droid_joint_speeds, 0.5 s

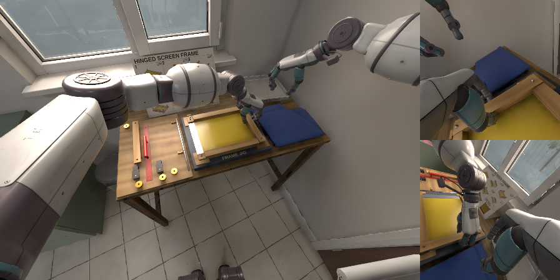R joints 113 70 -97 95 107 -51 -30, 728 -400 223, -1 0 -100, 68 74 -1, 50, tips 22 23 153, 30 93 155, 6 93 154. L joints 100 5 -100 71 95 -40 -20, 713 -286 57, -1 -1 -100, -15 99 -1, 24, tips 21 -36 152, 30 -80 154, 6 -81 154. Torso joints 486. Base. Head -8 54. Camera 185 -10 641, 59 -8 -80, -13 -99 0

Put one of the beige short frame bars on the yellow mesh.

[0.00, 0.00, 0.00, 0.00, 0.00, 0.00, 0.00, 0.58, 0.000, 0.000, 0.000, 0.000, 0.000, 0.000, 0.000, 0.000, 0.000, -0.01, -0.01, -0.01, -0.01, 0.00, 0.01, -0.01, 0.91, -0.002, 0.054, 0.018, 0.001, -0.037, 0.014, -0.001, -0.019, 0.008, 0.000, 0.000, 0.000, 0.000, 0.00, 0.00]
